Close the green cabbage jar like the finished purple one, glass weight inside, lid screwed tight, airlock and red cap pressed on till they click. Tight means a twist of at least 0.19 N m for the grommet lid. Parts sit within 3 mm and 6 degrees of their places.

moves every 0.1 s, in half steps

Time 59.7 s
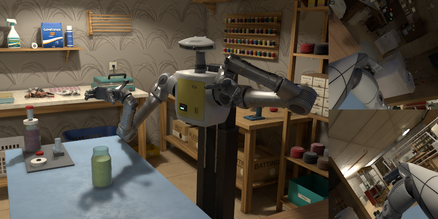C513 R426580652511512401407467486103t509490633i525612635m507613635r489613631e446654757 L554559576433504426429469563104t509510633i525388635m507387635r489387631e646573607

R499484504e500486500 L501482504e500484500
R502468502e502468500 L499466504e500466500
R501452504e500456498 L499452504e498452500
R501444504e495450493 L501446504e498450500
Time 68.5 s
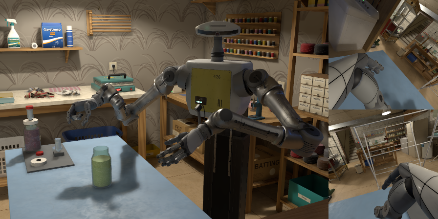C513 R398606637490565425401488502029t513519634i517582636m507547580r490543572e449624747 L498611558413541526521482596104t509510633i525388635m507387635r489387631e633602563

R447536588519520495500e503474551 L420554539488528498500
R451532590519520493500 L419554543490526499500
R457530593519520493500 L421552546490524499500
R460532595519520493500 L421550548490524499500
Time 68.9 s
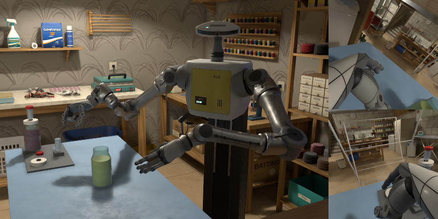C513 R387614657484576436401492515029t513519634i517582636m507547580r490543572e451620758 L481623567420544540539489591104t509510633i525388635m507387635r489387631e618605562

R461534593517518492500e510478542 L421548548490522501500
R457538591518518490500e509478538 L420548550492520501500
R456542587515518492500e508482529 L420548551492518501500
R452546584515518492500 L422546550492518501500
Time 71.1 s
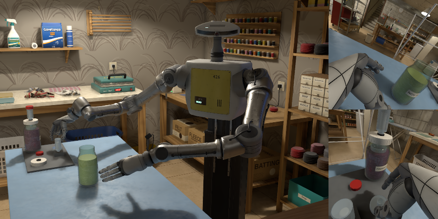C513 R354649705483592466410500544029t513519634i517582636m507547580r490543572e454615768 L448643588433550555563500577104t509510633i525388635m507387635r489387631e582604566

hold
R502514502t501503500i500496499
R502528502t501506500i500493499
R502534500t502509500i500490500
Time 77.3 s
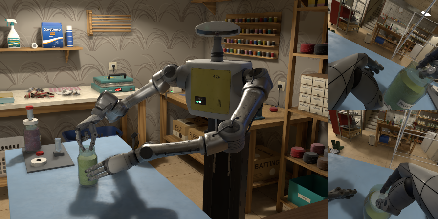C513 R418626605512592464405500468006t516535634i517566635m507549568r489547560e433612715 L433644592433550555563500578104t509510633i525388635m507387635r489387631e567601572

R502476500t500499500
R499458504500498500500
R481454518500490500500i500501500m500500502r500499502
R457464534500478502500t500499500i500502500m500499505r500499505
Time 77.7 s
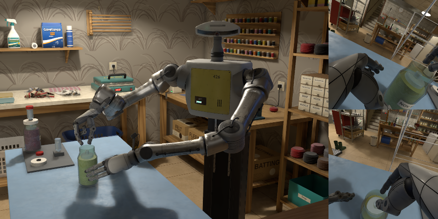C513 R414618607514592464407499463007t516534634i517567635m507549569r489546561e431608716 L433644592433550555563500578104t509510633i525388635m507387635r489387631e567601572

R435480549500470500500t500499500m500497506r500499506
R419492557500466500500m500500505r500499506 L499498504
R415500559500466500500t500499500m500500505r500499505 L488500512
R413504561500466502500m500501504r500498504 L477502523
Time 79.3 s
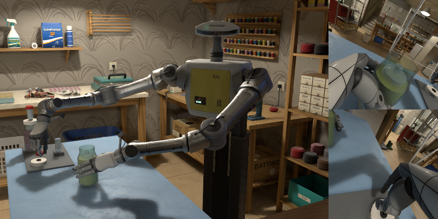C513 R352650650506600498476499403009t516533634i516569635m507547580r489543572e425593728 L418646604432550554562500578104t509510633i525388635m507387635r489387631e552603585

R457534532506484513500
R469518522503490510500
R486506512
hold
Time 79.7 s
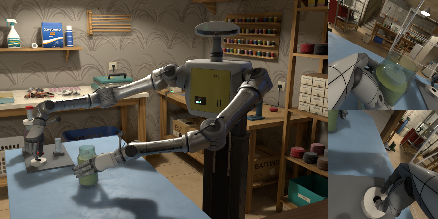C513 R345654654501600499482499402009t516533634i516569635m507547580r489543572e424593721 L417646604432550554562500578104t509510633i525388635m507387635r489387631e552603585

R504496503502500502500
hold
hold
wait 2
L506496503
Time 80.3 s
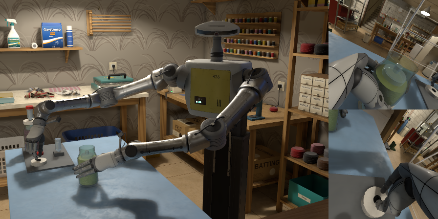C513 R345654654500600500482500402009t516533634i516569635m507547580r489543572e424593721 L417646604432550554562500578104t509510633i525388635m507387635r489387631e552603585

R506496503
hold
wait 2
Rt500499501i500502501m500500501
Rt498490503i500513503m499501511
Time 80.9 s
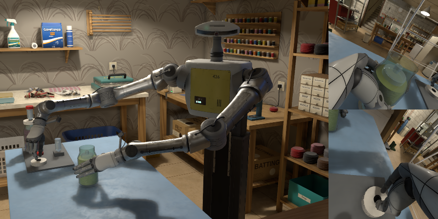C513 R345654655500600500482500402011t515532635i516570636m507547581r489543572e424593721 L418646604432550554562500578104t509510633i525388635m507387635r489387631e552603585

Rt496475502i503527502m498513535
Rt494465499i507535499m499545550
Rt495468496i507528497m499559540
Ri506517497m502544517
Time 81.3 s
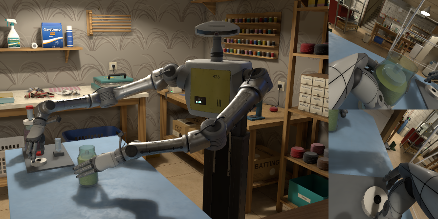C513 R345654655500600500482500402082t510498635i522606636m505587633r489543572e424593721 L418646604432550554562500578104t509510633i525388635m507387635r489387631e552603585

Rt499492498m502525502
Rm501511500
hold
Rm500502500
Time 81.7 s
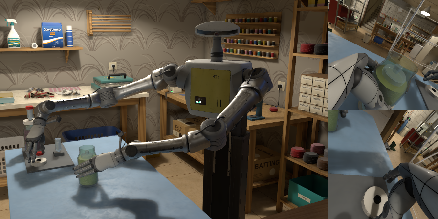C513 R345654655500600500482500402103t509490633i525613635m506613636r489543572e424593721 L418646604432550554562500578104t509510633i525388635m507387635r489387631e552603585

R504504501t501506501i500496501m500495500 Lt500497501i500503501m500504500r500504500
R504516501t502510501i500493501m500492500 L503498505t501493501i500507501m500507500r500507500
R506526501t502512501i500491501m500489500 Lt502490500i500510500m500510500r500510500
R506528503t502511500i500490500m500489500 Lt502490500i500510499m500510500r500510500
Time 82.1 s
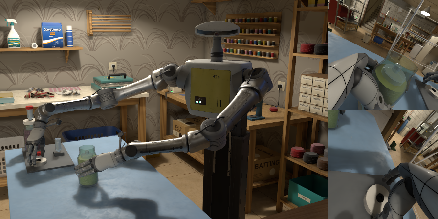C513 R346658655500600500482500402085t511502634i525604636m506603636r489543572e424594720 L417646604432550554562500578088t510501634i525397636m506396635r489396631e552603585

R506520503t502510500i500490500m500489500 L506498503t501492499i500508499m500505500r500505500
Rt502510500i500491499m500490500 Lt500501500i500503500m500505500r500505500
Rt501505500i500491500m500490500 Lt500495501i500503501m500502500r500505500
Rt500499500i500502500m501500500 Lt501483501i500509501m500505500r500506500
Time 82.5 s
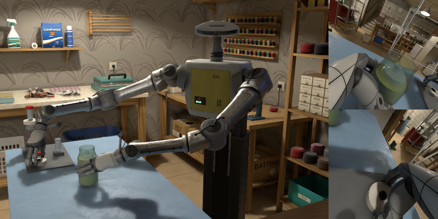C513 R346660655500600500482500402069t512508634i525593636m506593636r489543572e425596719 L418646604432549554562500578082t510499634i525402636m506400635r489402631e552604585

R504496501t500511499i500499500m500496499r500501498 Lt502471499i499515500m500507500r500504500
Rt502524498i500494500m500492498r500500497 Lt502468498i499517499m500508499r500504500
Rt502530496i499487500m500486498r500500497 Lt502468498m500509500r500505500
Rt501528496m500485497r500500497 Lt501469498i499517500
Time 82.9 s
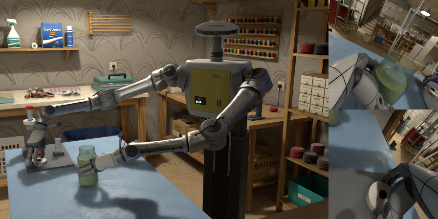C513 R345660655500600500482500402066t512512634i526594636m507594635r489543568e425596719 L418647604432550554562500578079t511498634i525403635m507401635r489402631e552604585

Rt502529495i499484499m500482497r500500497 Lt501469498
Rt502529495r500500497 Lt501469498m500508499
R506492501t502529495r500501497 Lt501469498
R510478497500496500500t502530495i499486499r500501497 Lt501469498
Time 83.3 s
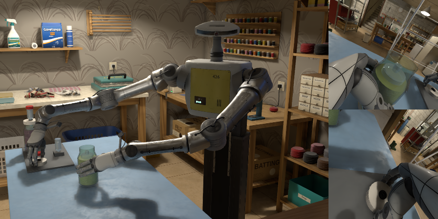C513 R346660655500600500482500402066t512511634i526593636m507593635r489544565e425596719 L418647604432550554562500578079t511498634i525403636m507401635r489403631e552604585

R517460492500490500500t502530495m499484497r500501497 Lt501469498
R536444475500480500500t502530495r500501497 Lt501469498
R555436455500470500500t502530495 Lt501469498
R564432444500464500500t502530495r500501498 Lt501469498
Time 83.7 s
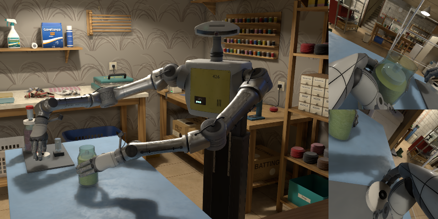C513 R354649648500600500499500400066t512511634i526593636m507593635r489545561e424593722 L418647604432550554562500578079t511498634i525403636m507401635r489403631e552604585

R567432441500462500500t502530495r500501499e489476478 Lt501469498
R569434441500462498500t502530495 Lt501469498
R569434443500462498500t502530495 Lt501469498
R570436445500462498500t502530495 Lt501469498
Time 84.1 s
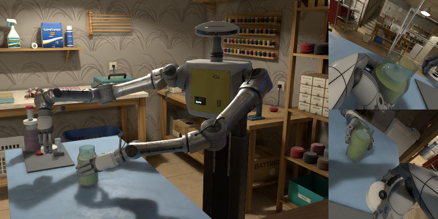C513 R367635636499600500527500404066t512511634i526593636m507593635r489546560e422588719 L418647604432550554562500578079t511498634i525403636m507401635r489403631e552604585

R572438447500462498500t502530495 Lt501469498
R574440450500462498500t502530495 Lt501469498
R575444454500462498500t502530495 Lt501469498
R578448458500462498500t502530495 Lt501469498
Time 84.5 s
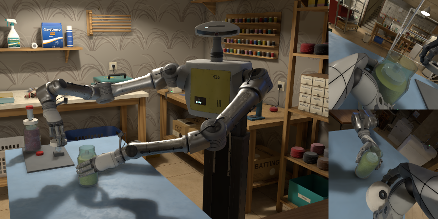C513 R382624626499600500552501415066t512511634i526593636m507593635r489546560e421585713 L418647604432549554562500578079t511498634i525403636m507401635r489403631e552604585

R582450461500462498500t502530495 Lt501469498
R584454465500462498500t502530495 Lt501469498
R585458467500462498500t502530495 Lt501469498
R586464463500462498500t502530495e502490456 Lt501469498
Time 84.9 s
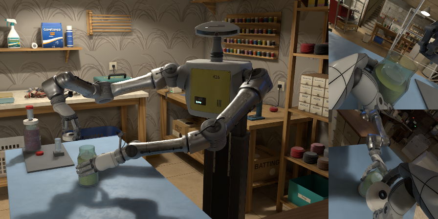C513 R399615618499600500573501432066t512511634i526593636m507593635r489546560e421584707 L418647604432549554562500578079t511498634i525403636m507401635r489403631e552604585

R584474459500462498500t502530495 Lt501469498
R580488450500464498500t502530495 Lt501469498
R572502445500468498500t502530495 Lt501469498
R551510451500476500500t502530495 Lt501469498
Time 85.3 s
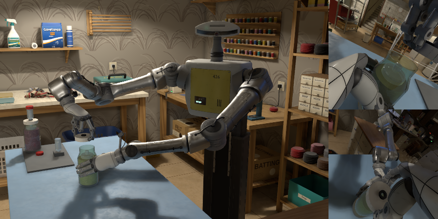C513 R415614608500600500588500452066t512511634i526593636m507593635r489546560e422583696 L418647604432549554562500578079t511498634i525403636m507401635r489403631e552604585

R531512464500486500500t502530495i498486499 Lt501469498
R517508482t502530495 Lt501469498
R507502495498498500500t502530495 Lt501469498
Rt502530495 Lt501469498
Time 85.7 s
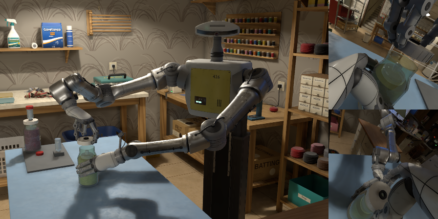C513 R417616604500600500590500456066t512511634i525593635m506593635r489546560e424585690 L418647604432550554562500578079t511498634i525403636m507401635r489403631e552604585

Rt502530495 Lt501469498
R504498501t502530495 Lt501469498
R504510503t502530495 Lt501469498
R506522503t502530495 Lt501469498
R506524503t502530495 Lt501469498
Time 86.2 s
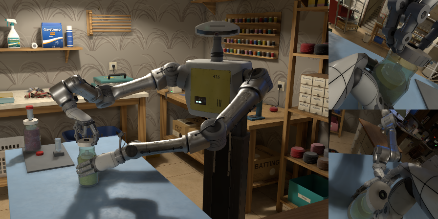C513 R417618604500600500590500456066t512511634i525593635m506593635r489546560e424586691 L418647604432549554562500578079t511498634i525403636m507401635r489403631e552604585

R504518501t502530495 Lt501469498
R502518500t502530495 Lt501469498
R504516501500504500500t502530495 Lt501469498
R504508503500522500500t501530495 Lt501469498
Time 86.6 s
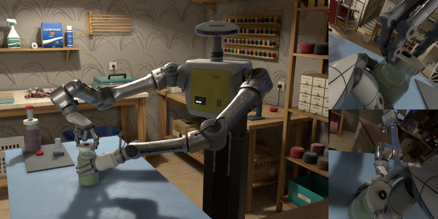C513 R417623604500600500590500456066t512511634i525593635m506593635r489546560e425588691 L418647604432549554562500578079t511498634i525403636m507401635r489403631e552604585

R504500503500546500500t501530495 Lt501469498m499508500
R504500503500574502500t501530495 Lt501469498
R504500503500592502500t501530495 Lt501469498
R504500503500600500500t501530495 Lt501469498
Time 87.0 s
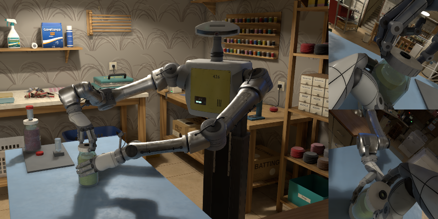C513 R417623605499600501558501419066t512511634i525593635m506593635r489546560e424592704 L418646604432550554562500578079t511497634i525403636m506401635r489402631e552603585

R504500503498602500500t501530495 Lt501469498r501505500
R506500503498602502500t501530495 Lt501469498
R506500503500602502500t501530495 Lt500469498
R506500501500602500500t501530495 Lt500469498
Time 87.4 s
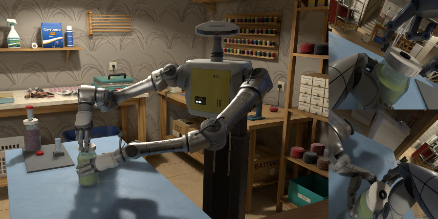C513 R418623605500600501488501401066t512511634i525594635m506593635r489546560e425598714 L418647604432549554562500578079t511497634i525403636m506401635r489402631e552603585

R506500501500602502500t501530495e524550461 Lt500469498
R506500499500602502500t501530495 Lt500469498
R506500499502604502500t501530495 Lt500469498
R506500499502604502500t501530495 Lt500469498
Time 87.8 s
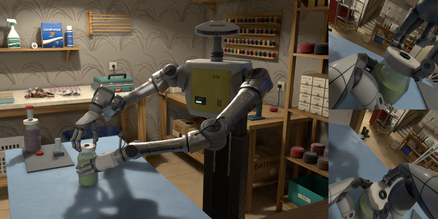C513 R418623605501600500424500436066t512511634i525594635m506593635r489546560e431607703 L418646604432550554562500578079t511497634i525403636m506401636r489402631e552603585

R506500499502600502500t501530495 Lt500469498
R509498495502590500500t501530495e492456424 Lt500469498
R509500493502580500500t501530495e444362454 Lt500469498
R504502499504580501500t500529495e435310457 Lt500469498
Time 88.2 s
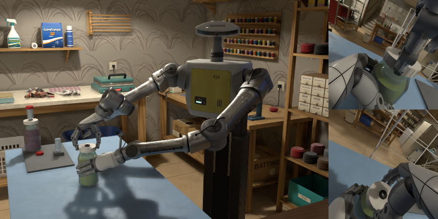C513 R419623604500600499400500496066t512512634i525594635m506594635r489546560e429598689 L418646604432549554562500578079t511497634i525403636m506401636r489403631e552603585

R500502502502592498500t500529495e465314435 Lt500469498
R500500502502594498500t500529495e494350425 Lt500469498
R500498500502578498500t500529495e509396435 Lt500470498
R502498500500554498500t500529495e513444451 Lt500470498
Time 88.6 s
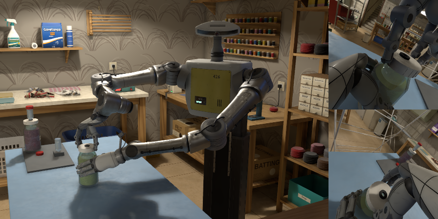C513 R418624604499600500417500555066t512512634i525594635m506593635r489546560e425566677 L418647604432549554563500578079t511497634i525403636m506401636r489402631e552604585

R502498500500528498500t500529495 Lt500470498r500505501
Rt500529495 Lt500469498
Rt500529495 Lt500469498
Rt500529495 Lt500470498r500504500
Rt499518498i500491500m500490499 Lt500469498
